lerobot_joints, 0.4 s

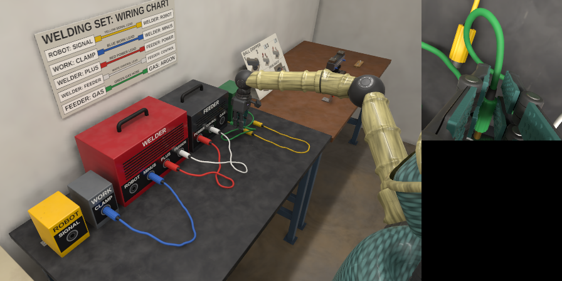R joints 127 48 38 72 -60 -75 3, 864 -537 80, 5 1 -100, -13 99 0, 16. Torso joints 469. Base. Camera 147 524 932, 52 -61 -60, -76 -64 0
{"j1.pos": 126.9, "j2.pos": 47.7, "j3.pos": 38.3, "j4.pos": 72.3, "j5.pos": -59.9, "j6.pos": -74.6, "j7.pos": 2.7, "grip.pos": 15, "t1.pos": 469.5, "forward.pos": 0.0, "left.pos": 0.0, "turn_left.pos": 0.0}

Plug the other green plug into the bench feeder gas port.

{"j1.pos": 125.0, "j2.pos": 45.5, "j3.pos": 38.2, "j4.pos": 68.9, "j5.pos": -58.4, "j6.pos": -73.7, "j7.pos": 5.6, "grip.pos": 0, "t1.pos": 469.5, "forward.pos": 0.0, "left.pos": 0.0, "turn_left.pos": 0.0}
